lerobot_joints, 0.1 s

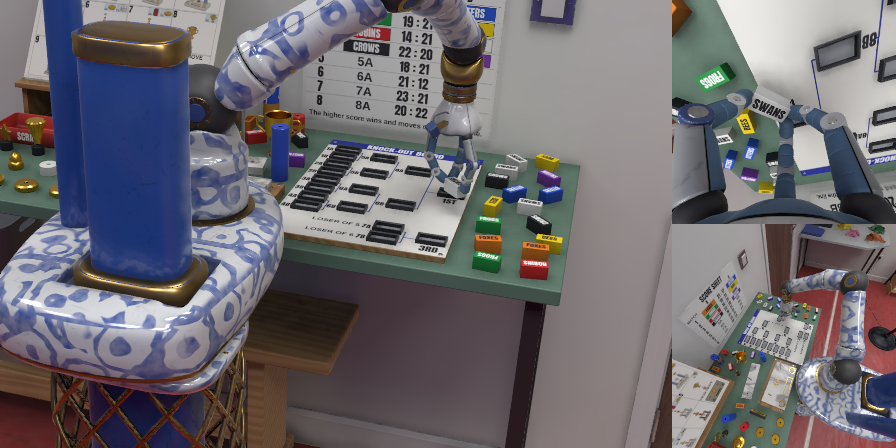R joints -102 -51 -128 96 -47 57 -50, 425 -335 71, 0 0 -100, 75 66 0, 32, tips 0 -46 147, 9 9 146, -9 9 147. Torso joints 583. Base. Camera -1269 -551 764, 88 22 -43, 26 -96 4
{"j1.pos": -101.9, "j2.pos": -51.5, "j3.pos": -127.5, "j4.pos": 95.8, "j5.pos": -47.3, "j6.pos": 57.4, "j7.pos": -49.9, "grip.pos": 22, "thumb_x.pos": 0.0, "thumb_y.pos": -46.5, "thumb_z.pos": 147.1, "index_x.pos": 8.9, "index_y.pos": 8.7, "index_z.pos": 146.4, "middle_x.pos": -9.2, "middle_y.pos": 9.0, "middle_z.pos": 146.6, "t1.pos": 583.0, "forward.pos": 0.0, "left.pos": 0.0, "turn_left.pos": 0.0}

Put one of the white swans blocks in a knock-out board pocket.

{"j1.pos": -103.6, "j2.pos": -50.2, "j3.pos": -127.8, "j4.pos": 98.1, "j5.pos": -46.4, "j6.pos": 56.0, "j7.pos": -25.4, "grip.pos": 12, "thumb_x.pos": 0.0, "thumb_y.pos": -34.3, "thumb_z.pos": 145.3, "index_x.pos": 6.4, "index_y.pos": 3.4, "index_z.pos": 144.7, "middle_x.pos": -6.4, "middle_y.pos": 3.5, "middle_z.pos": 144.7, "t1.pos": 583.4, "forward.pos": 0.1, "left.pos": 0.1, "turn_left.pos": 0.0}
